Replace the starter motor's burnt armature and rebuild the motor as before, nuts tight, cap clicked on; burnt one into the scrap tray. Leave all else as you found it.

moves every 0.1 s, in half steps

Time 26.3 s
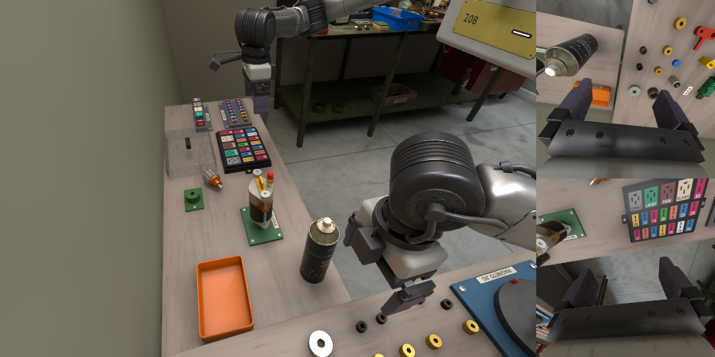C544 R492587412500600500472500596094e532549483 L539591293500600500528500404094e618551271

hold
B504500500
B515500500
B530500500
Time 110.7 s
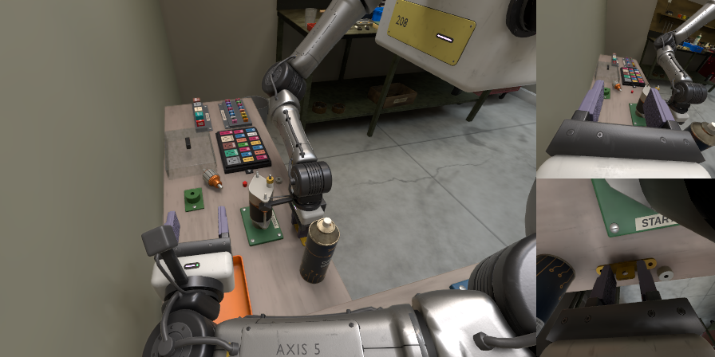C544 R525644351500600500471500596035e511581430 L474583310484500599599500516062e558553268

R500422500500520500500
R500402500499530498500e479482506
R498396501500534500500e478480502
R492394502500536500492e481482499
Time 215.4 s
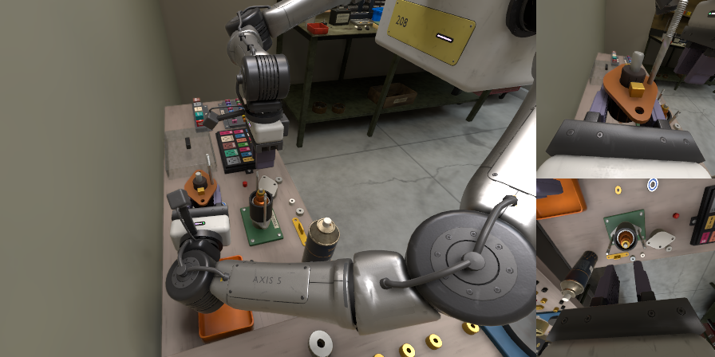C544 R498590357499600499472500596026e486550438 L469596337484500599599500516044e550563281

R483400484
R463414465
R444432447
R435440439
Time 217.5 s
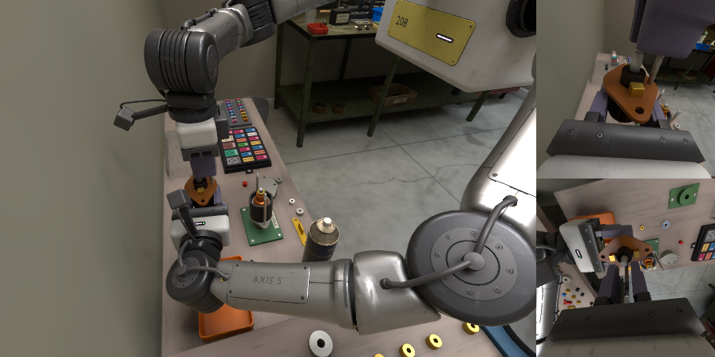C544 R473579333500600500472500596017e489537414 L469596337484500599599500516044e550563281

hold
hold
hold
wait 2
R500492500
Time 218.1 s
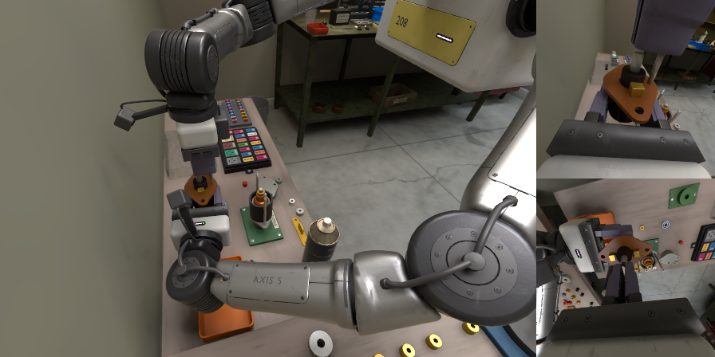C544 R473579333500600500472500596005e489537414 L469596337484500599599500516044e550563281

R500484500
R499478498
R499474498
R500466500
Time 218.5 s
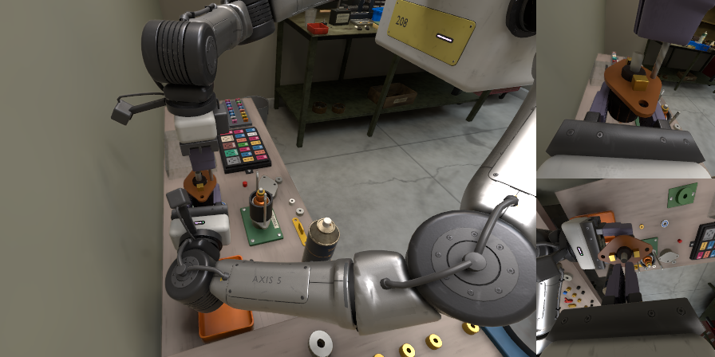C544 R473577333500600500472500596005e488535414 L469596337484499599599501516044e550563280

R498458501
R498458501e494472500
R500468500
R500482500
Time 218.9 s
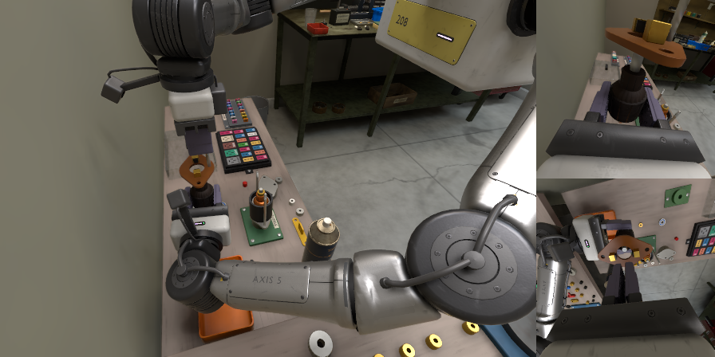C544 R473567333500600500472500596005e487530414 L469596337484500599599500516044e550563281

hold
hold
hold
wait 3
R500502500
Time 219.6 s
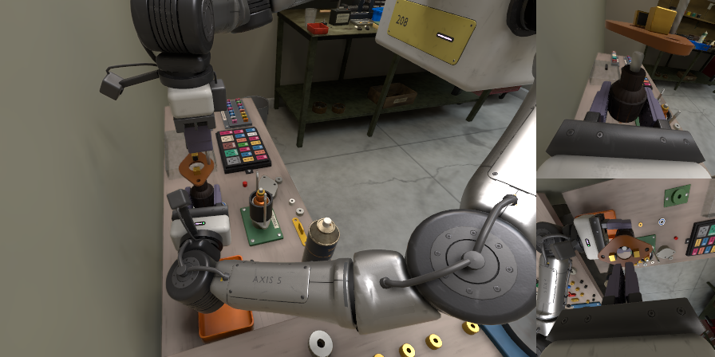C544 R473567333500600500472500596005e487530414 L469596337484500599599500516044e550563281

hold
hold
hold
R506482507
R517472516
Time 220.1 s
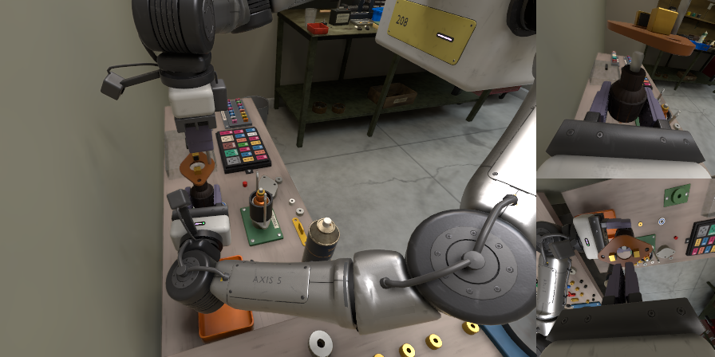C544 R474566334500600500472500596005e487530414 L469596336484500599599500516044e550563281

R536490533
R555520549
R566546558
R569558560e494548562
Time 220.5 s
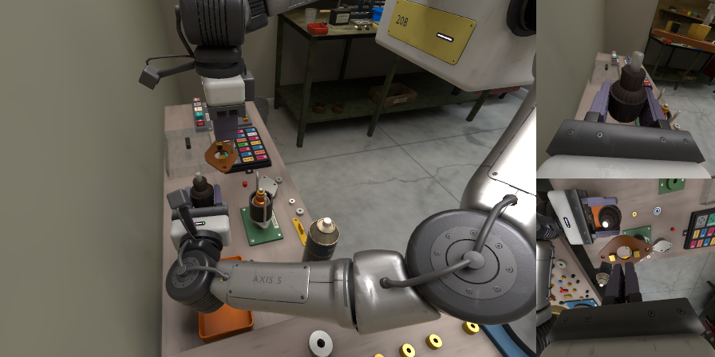C544 R484569344499600499472500596005e484536424 L469596337484500599599500516044e550563281

R566568558
R561574556
R550584544
R536590533
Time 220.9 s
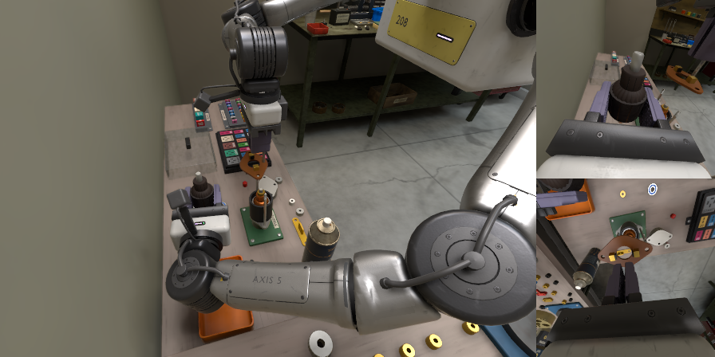C544 R498585355500600499472500596005e486547436 L469596337484500599599500516044e550563281

R522576519
R508556508
R500530500
hold
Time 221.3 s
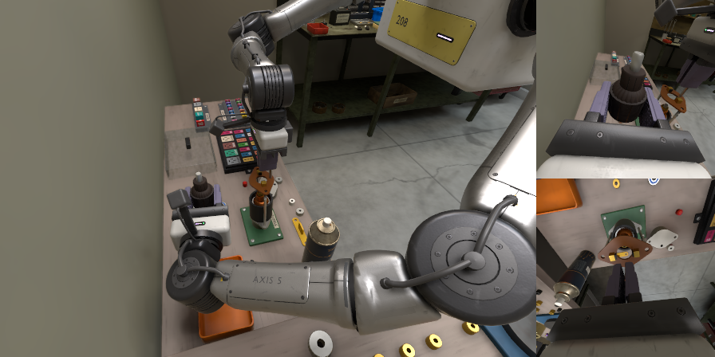C544 R501598358500600500472500596005e488554439 L469596337484500599599500516044e550563281

hold
R500498500
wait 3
R498502501
R500504500
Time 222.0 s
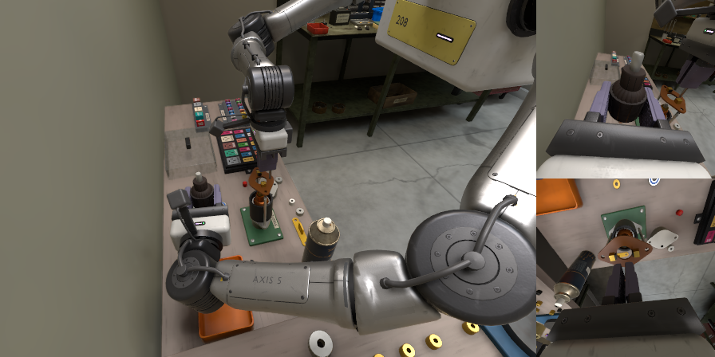C544 R500598358500600500472500596005e488554439 L469596337484500599599500516044e550563281

R500508500
R500510500
R500510500
R500510500
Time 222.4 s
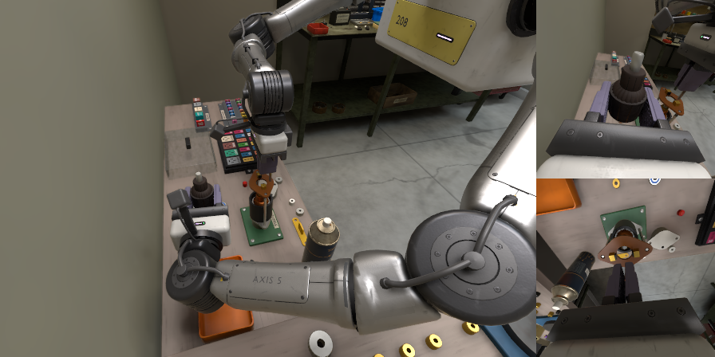C544 R501600358500600500472500596005e489555439 L469596337484500599599500516044e550563281

R500510500
R500512500
R500512500
R500508500
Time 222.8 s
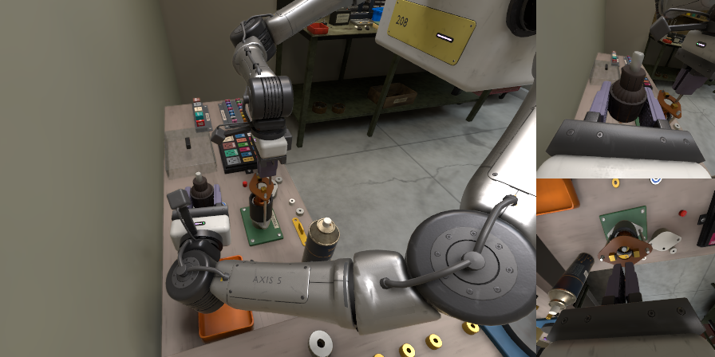C544 R501603358500600500472500596005e490557439 L469596337484500599599500516044e550563281

hold
R498500501
R498500499
R498502499
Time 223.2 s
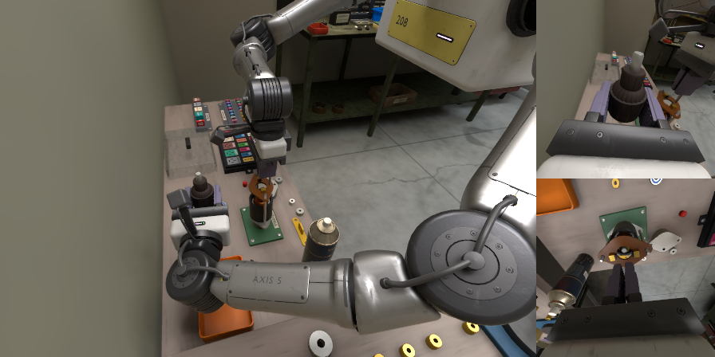C544 R500603358500600500472500596005e490557439 L469596337484500599599500516044e550563281

R501502498
R502500499
R501500502
R501502502
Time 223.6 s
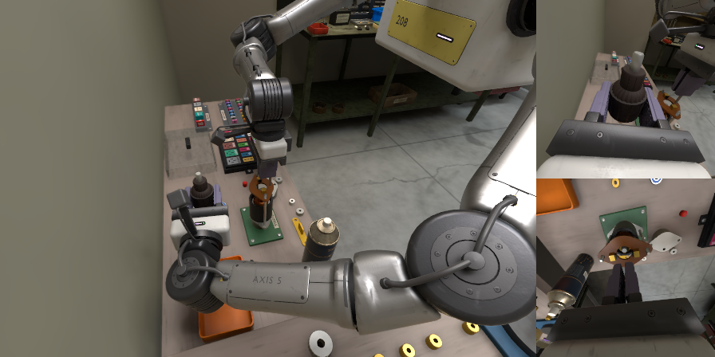C544 R501603358500600500472500596005e490557439 L469596337484500599599500516044e550563281

R500508500e498496501
R499510498
R500510500
R500512500
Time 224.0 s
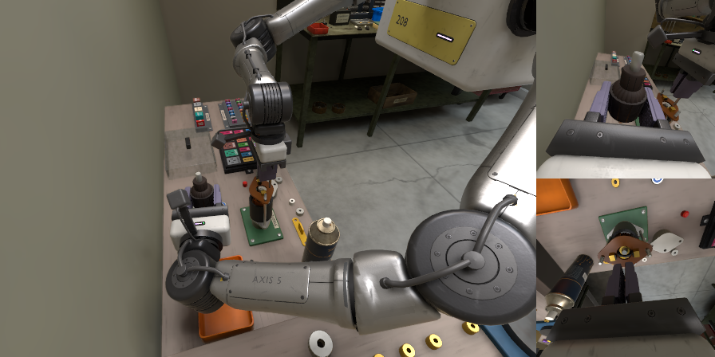C544 R501606358500600500472500596005e490557439 L469596337484500599599500516044e550563281

R500512500
R500510500
R500510500
R500510500
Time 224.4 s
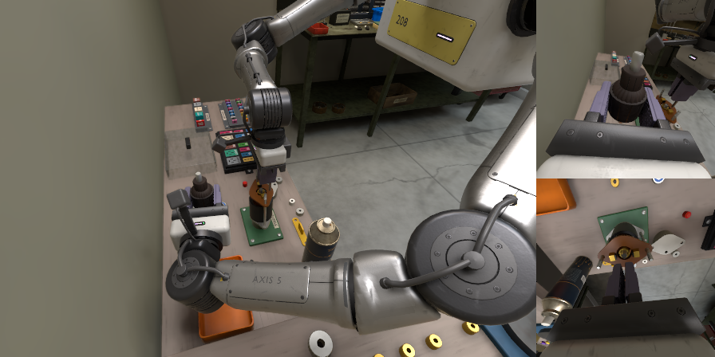C544 R501608358500600500472500596005e490558439 L469596337484500599599500516044e550563281

R500510500
R500512500
R499512498
R500512500
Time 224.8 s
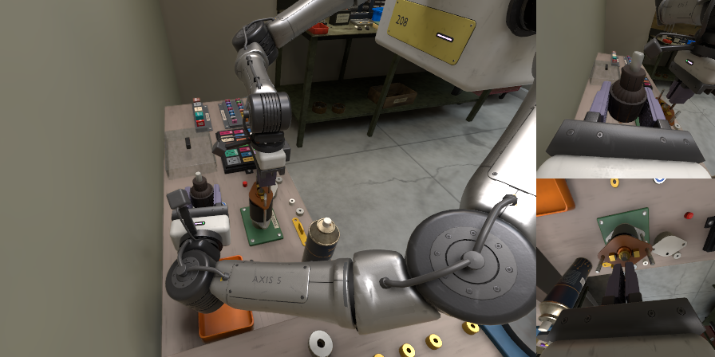C544 R500610358500600500472500596005e491559439 L469596337484500599599500516044e550563281

R500514500
R500514500
R500514500
R500512500
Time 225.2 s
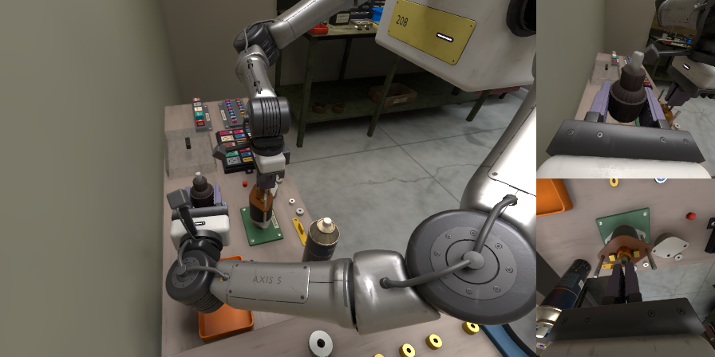C544 R500612358500600500472500596005e492560439 L469596337484500599599500516044e550563281

hold
hold
R500500500
hold
hold
hold
R500500500500500500511
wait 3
